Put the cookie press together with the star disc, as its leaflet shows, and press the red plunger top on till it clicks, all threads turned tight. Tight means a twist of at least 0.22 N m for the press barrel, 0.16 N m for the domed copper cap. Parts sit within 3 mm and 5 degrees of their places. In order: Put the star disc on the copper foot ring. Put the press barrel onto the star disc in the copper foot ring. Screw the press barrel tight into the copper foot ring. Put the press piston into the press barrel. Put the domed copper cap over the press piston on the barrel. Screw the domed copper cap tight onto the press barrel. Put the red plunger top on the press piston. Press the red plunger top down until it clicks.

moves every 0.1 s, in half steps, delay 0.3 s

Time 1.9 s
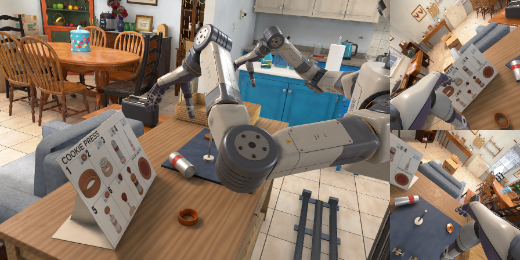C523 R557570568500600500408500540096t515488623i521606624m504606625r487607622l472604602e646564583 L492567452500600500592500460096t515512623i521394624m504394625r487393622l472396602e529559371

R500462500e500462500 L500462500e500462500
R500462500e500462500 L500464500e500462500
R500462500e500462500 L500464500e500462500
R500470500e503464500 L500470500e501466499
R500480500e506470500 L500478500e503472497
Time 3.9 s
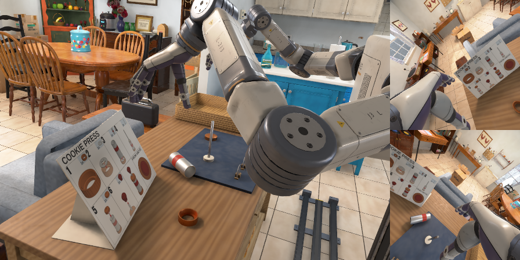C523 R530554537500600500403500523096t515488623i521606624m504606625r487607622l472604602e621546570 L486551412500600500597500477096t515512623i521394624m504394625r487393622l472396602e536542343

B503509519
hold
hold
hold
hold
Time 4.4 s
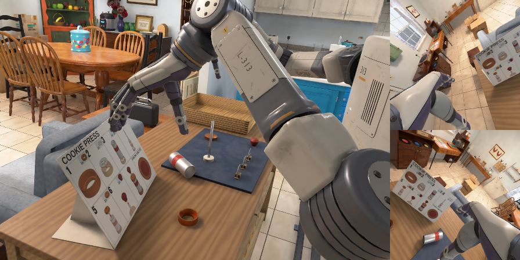C523 R512553509500600501400500509096t515488623i521606624m504606625r487607622l472604602e593546553 L486551379500600501600500491096t515512623i521394624m504394625r487393622l472396602e547542314

hold
hold
hold
hold
hold
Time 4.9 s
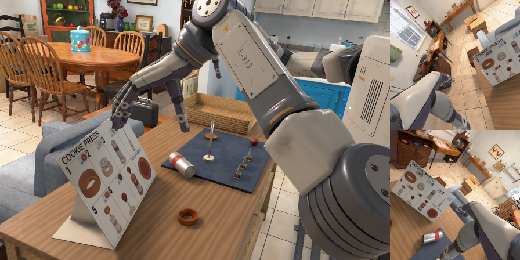C523 R513554511500600500400500510096t515488623i521606624m504606625r487607622l472604602e594546553 L486551381500600500600500490096t515512623i521394624m504394625r487393622l472396602e547542315

hold
hold
hold
Ri501500500r500487501l500497502
Ri502500500m501500500r500460494l502476507
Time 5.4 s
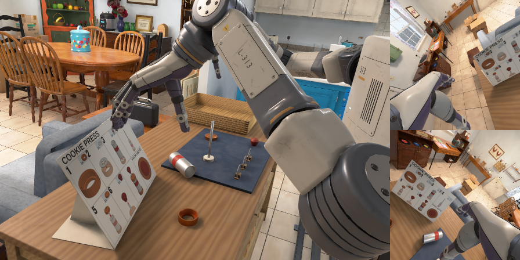C523 R513554511500600500400500510096t515488623i521606624m504606625r487607622l472604602e594546553 L486551381500600500600500490096t515512623i521394624m504394625r487393622l472396602e547542315

Ri502500500m502500500r502440468l506444494
Rm502500500r503451451l507440465
Rr503478455l504465454
Rl501493468
Rl500501487
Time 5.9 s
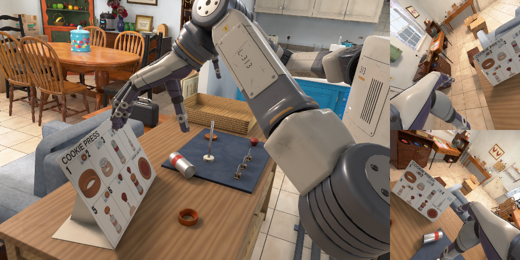C523 R513554511500600500400500510096t515488623i523605624m505606625r488551602l476558604e594546553 L486551381500600500600500490096t515512623i521394624m504394625r487393622l472396602e547542315

Rr500500498
Rr500500499l501500497
Li501500500r500513502l500503502
Li502500500m501500500r500546492l502524507
Li502500500m502500500r502560468l506556494
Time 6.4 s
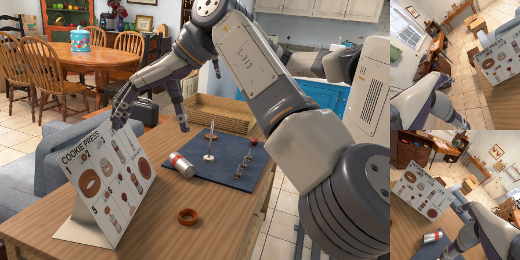C523 R513554511500600500400500510096t515488623i523606624m506606625r490540567l479538561e594546553 L486551381500600500600500490096t515512623i521394624m504394625r487393622l472396602e547542315

Lr503547450l507560465
Lr502519456l504535454
Ll501507468
Ll500499487
Rt500502501i500497501m500498500 Lr500500498
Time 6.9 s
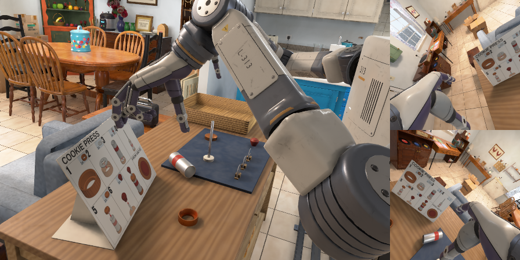C523 R512554511500600500400500510096t515488623i523606624m506606625r490540567l479539560e594546553 L486551381500600500600500490096t515512623i523394624m506394625r490459581l478461583e547542315

Rt500512501i500485501m500488500 Ll501500498
R500498500t500511501m500488500 Ll501500498
Rt500513500i501489500m500488500
Rt500512500i501490500m500488500 Ll500500499
Rt500513500i500489500m500488500
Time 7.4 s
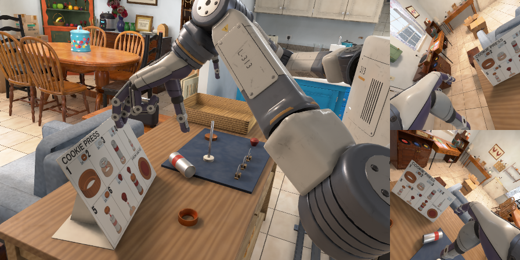C523 R512554511500600500400500510086t515495624i523595626m506599625r490540567l479539560e594546553 L486551381500600500600500490096t515512623i523394624m506394625r490460567l479461561e547542315

Rt500514500i500489500m500488500
Rt500512500i500488500m500488500
Rt500510500i500488500m500488500
Rt500509500i500494500m500490500
R500502494497500500500t500502500i500496500m500495500
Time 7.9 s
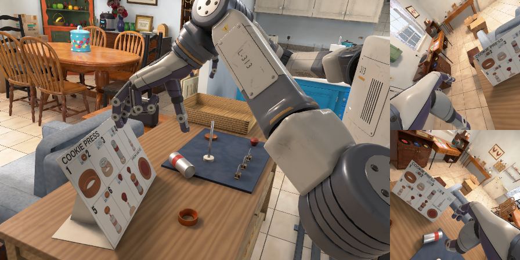C523 R512553511500600500400500510048t515515624i524578626m506580625r490540567l479539560e594546553 L486551381500600500600500490096t515512623i523394624m506394625r490460567l478461560e547542315

R499508486489502501500t500503500m500497500
R499514475482504500500i500497499m500498499r500500499
R498518466473504500500t500509498i499494498m500495498r500500498l500500498
R499520456464506498500t500503500i500498500m500498500r500500499l499500500
R500522446454508497500t500499500i500502501m500501501r500500501l500500501e513516501
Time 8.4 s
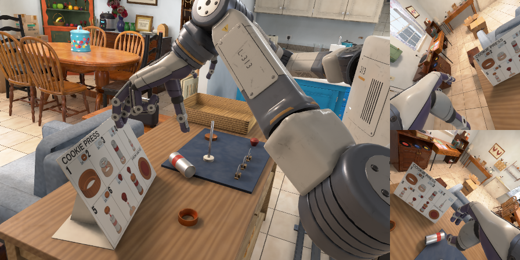C523 R512554509500600495401500511029t515524624i524568626m506568625r490540566l479539560e594547553 L486551381500600500600500490096t515512623i523394624m506394625r490460567l478461560e547542315

R501522436447512496500t500497501l500500501e516518501
R505518432440516492500e518522500
R509512427431518487500e521528500
R510506426424522480500e524530500
R510500429415526475500e525528499
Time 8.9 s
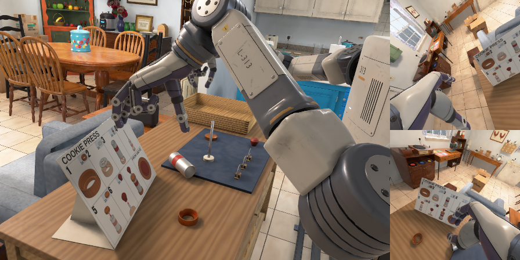C523 R512559494500591459402508517025t515526624i524567626m506567625r490540566l479539560e596551553 L486551381500600500600500490096t515512623i523394624m506394625r490460567l478461560e547542315

R510490434408530469500e533532500
R508482446403532462500e535532499
R505474459398536452500e541534499
R500472476393538445500e542530498
R493472496390538440500e547528499
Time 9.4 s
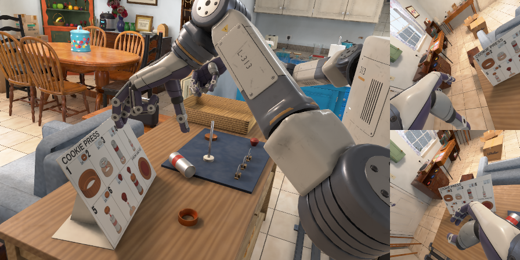C523 R514557475499542409411542520026t515526625i524567626m506567625r490540566l479539560e603559553 L486551381500600500600500490096t515512623i523394624m506394625r490460567l478461560e547542315

R486478519386540433500
R480486541382542427500
R477502562381542423500
R476522578381542423500
R478544593378542423500
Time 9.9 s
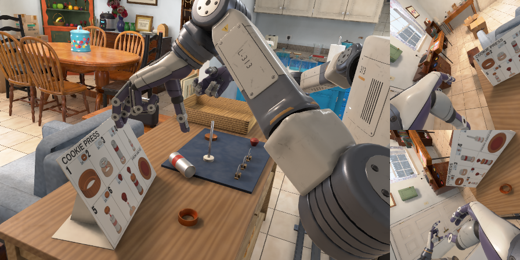C523 R511547473464458417448583481026t515526625i524567626m506567625r490540566l479539560e613566552 L486551381500600500600500490096t515512623i523394624m506394625r490460567l478461560e547542315

R485566601377546425500
R496588606377548428500
R510608606380552430500e556506494
R527620602384554437500e554498497
R542628597387558440500e551490500
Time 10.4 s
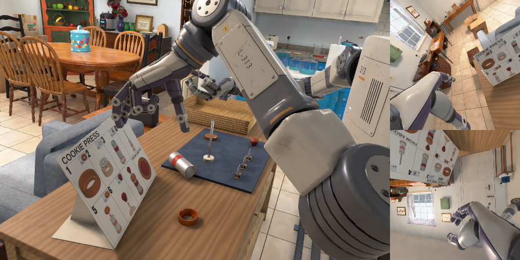C523 R504557498411454500475548416026t515526625i524567626m506567625r490540566l479539560e627569552 L486551381500600500600500490096t515512623i523394624m506394625r490460567l478461560e547542315

R557630586395562447500e547490499
R574632576402566450500e545488497
R586626566411568456500e542486498
R592616553423566461500e540486498
R597608544431568463500e534486498
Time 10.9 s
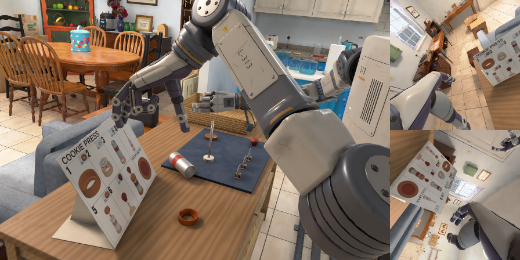C523 R515591525423533554438481424026t515526625i524567626m506567625r490540566l479539560e640569551 L486551381500600500600500490096t515512623i523394624m506394625r490460567l478461560e547542315

R598592534443566468500e528484498
R598580528450564472500e526480501
R593568522459558474500e523482502
R586556515467552476500e518486500
R576542511475546480500e516488501
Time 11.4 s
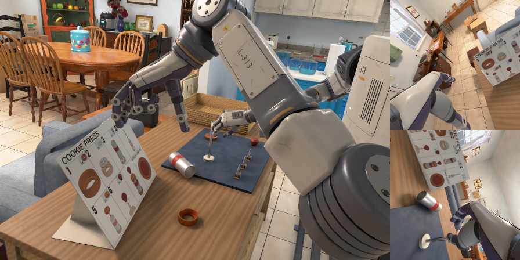C523 R541621536473584547404476488026t515526625i524567626m506567625r490540566l479539560e650565550 L486550381500600500600500490096t515512623i523394624m506394625r490460567l478461560e547542315

R566534508482538484500e513488501
R551524506487530488500e507490501
R539518505490524491500e504492501
R524510503495516493500e501496501
hold
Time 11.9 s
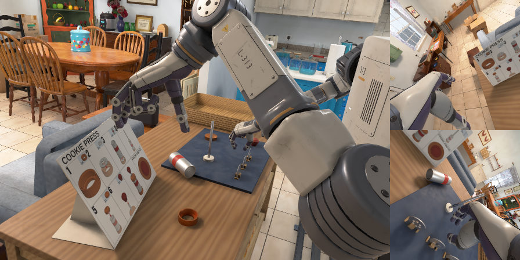C523 R563634539504596528405495532026t515526625i524567626m506567625r490540566l479539560e656561550 L486551381500600500600500490096t515512623i523394624m506394625r490460567l478461560e547542315

R503500500
hold
hold
R500502500t500502500i500498500m500499500
R499508501497500500500t500505499i500497499m500498499r500500499
R500516503t501517495i499491497m500492497r500501498l500500498
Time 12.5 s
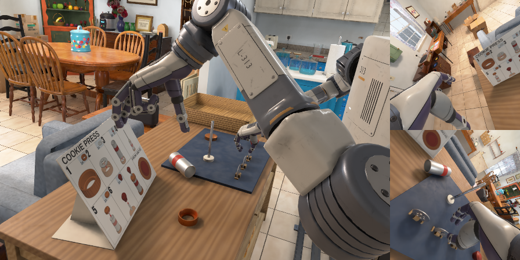C523 R567636539511596524409500541026t515526625i524567626m506567625r490540566l479539560e657560550 L486551381500600500600500490096t515512623i523394624m506394625r490460567l478461560e547542315

R502530507t500505499i500497499m500498499r500500499l501500500
R505538510t501515495i499493498m500493498r500500498l500501498
R505540510t503523490i498488496m500489495r500500497l501500497
R503534508t500496501i500503501m500501501r500500501l500500501
R502524504t500501500i500499500m500499500r499500500l500500501
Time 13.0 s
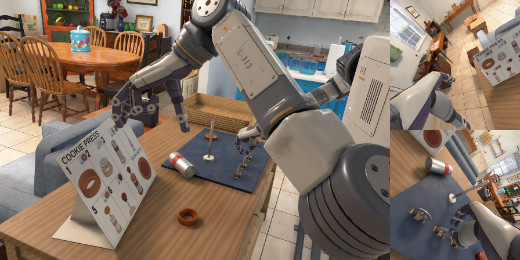C523 R568640540511597523409500541009t516537622i523561624m506562624r490540565l479539559e657562549 L486551381500600500600500490096t515512623i523394624m506394625r490460567l478461560e547542315

R502514504t499485506i501505503m500506504r500500502l500500502
R504512501t498483506i501503502r500500502l500500501
Rt498479507
Rt498477506
Rt498475506
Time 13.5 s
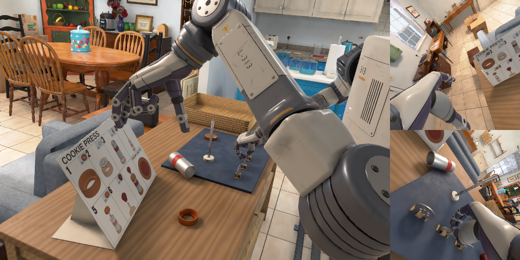C523 R568646541510597523409499541000t516547620i523560625m506560624r490540565l479539559e658566547 L486551381500600500600500490096t515512623i523394624m506394625r490460567l478461560e547542315

Rt498473505
R508508500t499473505
R501502499499500499500t499476503
R497496497t500478503
R496492499499500501500t500482501
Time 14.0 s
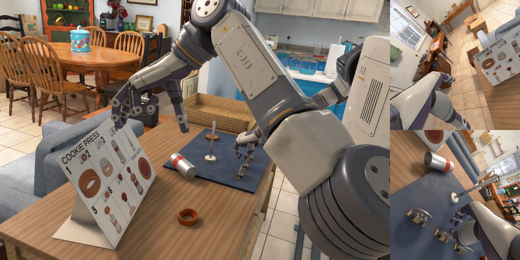C523 R567645542510597523409499541010t515536623i524562626m506562625r490540566l479539559e657566547 L486551381500600500600500490096t515512623i523394624m506394625r490460567l478461560e547542315

R497486497t501490500
R505482494501500499500t501496500
R511484494t500501500e498482509
R508490497t500510499
R505496497t500514498
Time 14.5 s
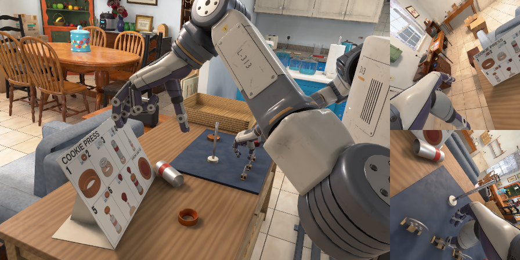C523 R566643541509597522409499541030t515517626i524562626m506562625r490540566l479539559e657565548 L486551381500600500600500490096t515512623i523394624m506394625r490460567l478461560e547542315

R503498500t500512498
Rt500507499
hold
hold
R500500500
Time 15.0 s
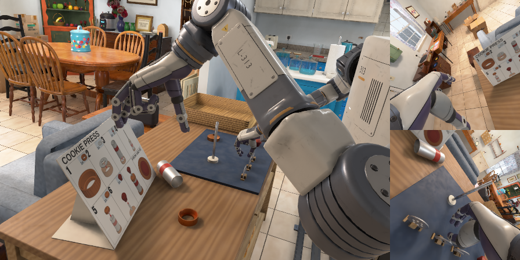C523 R568641540510597523409500541017t515530624i524562626m506562625r490540566l479539559e657563549 L486551381500600500600500490096t515512623i523394624m506394625r490460567l478461560e547542315

hold
hold
hold
hold
hold
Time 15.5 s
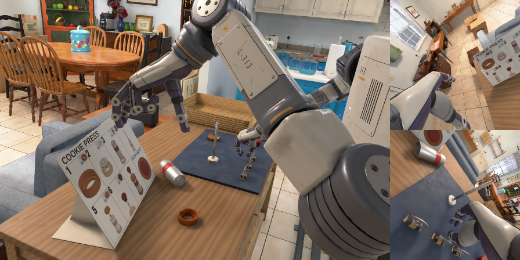C523 R568641540510597523409500541015t515531624i524562626m506562625r490540566l479539559e657563549 L486551381500600500600500490096t515512623i523394624m506394625r490460567l478461560e547542315

R503500500t500495500i500505500m500506500
R507500498
R514500496500498500500m500504500
R520500496500496500500i500502500
R522502496
R520502496500498500500
